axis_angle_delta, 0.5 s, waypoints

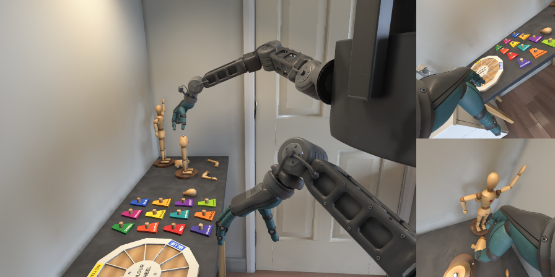R 400 -771 214, 21 29 -93, 38 -90 -20, 39, tips 15 10 124, 15 84 125, 6 43 74, -10 40 66. L 389 0 136, 0 -2 -100, -90 43 -1, 96, tips 15 12 123, 21 -106 124, 4 -106 125, -13 -107 122. Camera 607 481 524, -26 -92 -28, -96 28 -5

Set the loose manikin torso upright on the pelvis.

right position: -0.6 -1.1 -1.4; rotation: 0.55 -0.23 -0.81 34.8; gripper: 3.9; thumb: 0.0 0.1 0.0; index: 0.1 0.0 0.0; middle: 0.0 0.0 -0.1; ring: 0.0 0.0 0.0
left position: 0.0 0.0 0.0
